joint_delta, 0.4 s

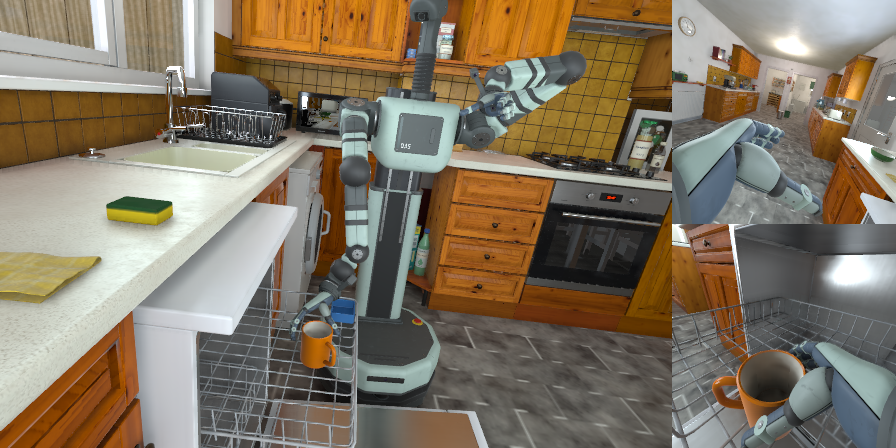R joints 68 0 9 61 39 41 97, 550 -278 583, 68 18 -71, 25 -97 0, 81, tips 13 -19 100, 18 101 97, 3 97 102, -11 96 99. L joints 145 37 67 136 55 42 58, 493 46 1173, 55 -76 -36, -84 -51 -20, 81, tips 13 10 103, 18 -89 104, 3 -89 105, -11 -90 102. Torso joints 681. Camera 1370 -296 1166, -95 5 -32, 1 99 10

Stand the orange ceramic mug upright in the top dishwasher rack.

R577512504659557562575500t500496496i500502498m501505496r500505497 L500500500501501500501500
